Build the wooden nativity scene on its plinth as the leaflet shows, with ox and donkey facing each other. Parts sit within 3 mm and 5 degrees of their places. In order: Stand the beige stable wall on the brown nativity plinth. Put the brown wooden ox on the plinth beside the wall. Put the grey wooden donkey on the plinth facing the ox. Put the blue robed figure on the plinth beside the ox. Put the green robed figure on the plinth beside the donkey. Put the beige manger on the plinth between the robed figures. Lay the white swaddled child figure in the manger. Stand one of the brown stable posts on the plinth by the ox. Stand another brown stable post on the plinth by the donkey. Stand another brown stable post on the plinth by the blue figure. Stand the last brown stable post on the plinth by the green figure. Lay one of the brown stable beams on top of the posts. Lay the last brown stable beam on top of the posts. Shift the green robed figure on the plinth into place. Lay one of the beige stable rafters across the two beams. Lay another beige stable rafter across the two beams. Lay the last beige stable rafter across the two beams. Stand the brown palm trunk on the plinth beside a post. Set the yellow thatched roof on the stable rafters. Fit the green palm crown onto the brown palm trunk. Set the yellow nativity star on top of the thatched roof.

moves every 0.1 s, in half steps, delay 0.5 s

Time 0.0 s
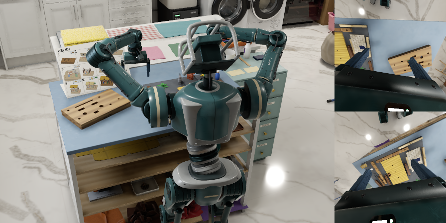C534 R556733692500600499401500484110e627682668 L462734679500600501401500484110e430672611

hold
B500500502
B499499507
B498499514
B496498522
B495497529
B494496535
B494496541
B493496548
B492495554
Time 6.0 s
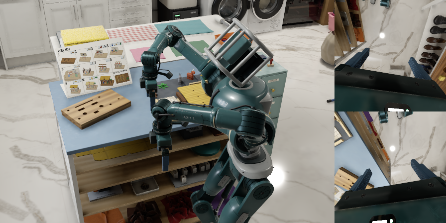C534 R481737617501600500517500401110e504685689 L495738524500600500517500401110e563676491

R500536500e500540500 L500536500e500538500
R500538500e500538500 L500538500e500538500
R500540500e500538500 L500538500e500538500
R500538500e500538500 L500538500e500538500
R500538500e500538500 L500538500e500538500
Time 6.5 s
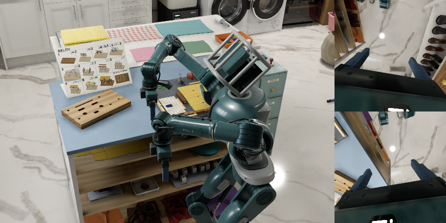C534 R481749617501600500517500401110e504697689 L495750523500600500517500401110e563687491

R500534500e502536500 L500536500e500538502
R500526500e503534497 L500526500e503536503
L500510500e502522501
hold
hold
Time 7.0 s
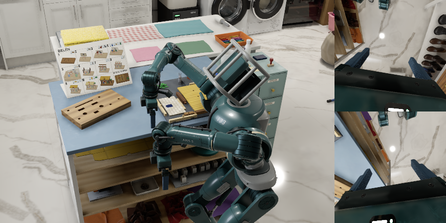C534 R481760617501600500517500401110e504708689 L495761523500600500517500401110e563698491

hold
hold
R507508513496502499494
R515516527489504496500
R516526550480508494500
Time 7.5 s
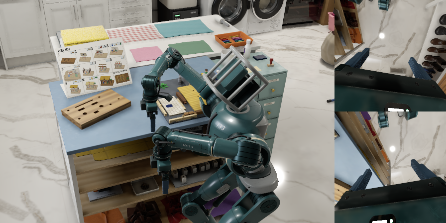C534 R481763617501600500517500401110e505712689 L495764523499600500517500401110e563703492

R514534569474512494500
R511538582472514492500
R510538588469514491500e570580609
R519534590470512493500e587586601
R531528589470512495500e600590588
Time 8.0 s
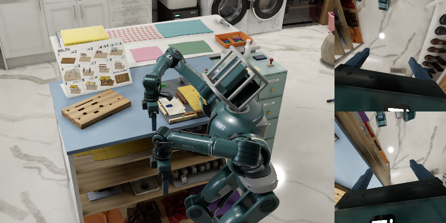C534 R483766621502600494515494401104e506714694 L495764523499600500517500401110e563703491

R542524585472512494500
R550520583474514496500
R538516586485522497500
R518514588495528497500
R494512596510536498500
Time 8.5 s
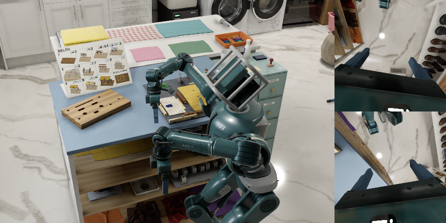C534 R488776647506593463500463407104e528740727 L495764523500600500517500401110e563703491

R475510606520544497500e533532501
R473508613525548494500
R482506615525550492500
R495502618526552490500
R505500618526552488500
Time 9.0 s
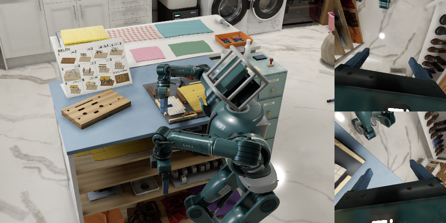C534 R496780668499587451482451414104e552758736 L495764523500600500517500401110e563703491

R513498616525552486500
R520494614523552482500e519486502
R524492605521550483500e519476502
R528492594519544483500e519470502
R523492575515536486500e517468502
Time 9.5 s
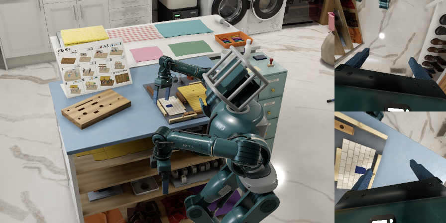C534 R492782702488597477438475426104e561765736 L495764523499600500517500401110e563703492

R518494551510526489500e511470502 L500502500
R508494527507514494500e506482501
hold
hold
R500500500
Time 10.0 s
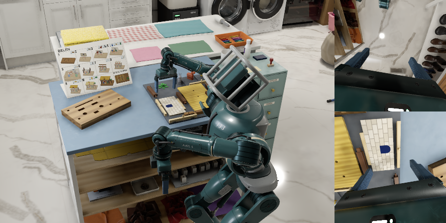C534 R498780727496600496412495453104e566761736 L495764523499600500517500401110e563703491

R500502500500500498504
R500506502
R501514506500502500500
R503526512e518490500
R501536514500502500500e525484500
R502542516500504500500e526484496
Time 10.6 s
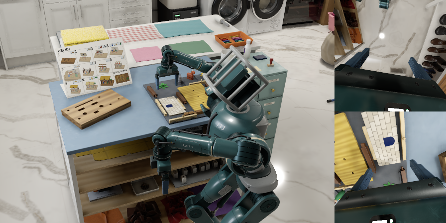C534 R500780732500600500408500461104e568757736 L495764523499600500517500401110e563703492

R502542518500504500500e520490497
R503534514500504500500e516496498
R502522508e508498498
R501512504
hold
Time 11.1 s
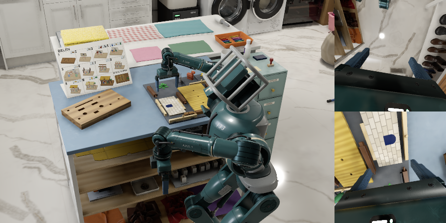C534 R500785734500600500407500463108e571755736 L495764523500600500517500401110e563703492

hold
hold
hold
hold
hold
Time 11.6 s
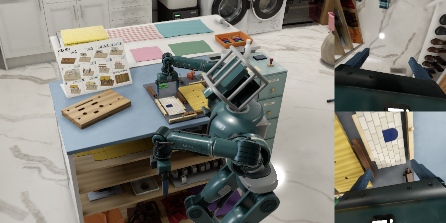C534 R501793737500600500406500465108e574753736 L495764523500600500517500401110e563703492

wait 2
R494500493500500500460
R490502484500500500460
R483504473500500500460
R479504462500500500460
R476504456500500500460
R473506455500500500460
R473506453498500500460
R475506454499500502460
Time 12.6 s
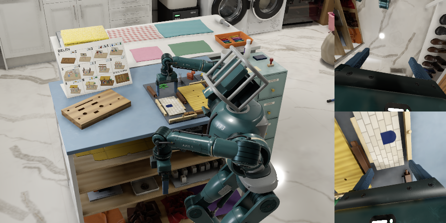C534 R500793735500600500406500465093e574753736 L495764523500600500517500401110e563703492

R479506464500500502460
R483506473500498500460
R491506486500500500466
R497508495
R500508498500500500500
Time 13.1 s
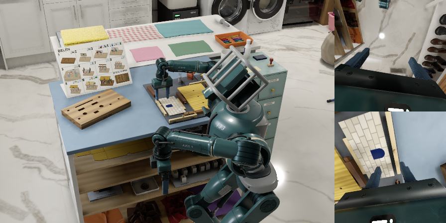C534 R492795721500600499406500465044e565753736 L495764523500600500517500401110e563703492

R500508500
R500508500
R502508500
R500506500
R500506500
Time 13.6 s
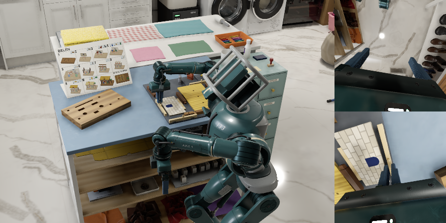C534 R490797717500600500406500465003e562753737 L495764523499600500517500401110e563703492

R500506500
hold
hold
hold
R500502500
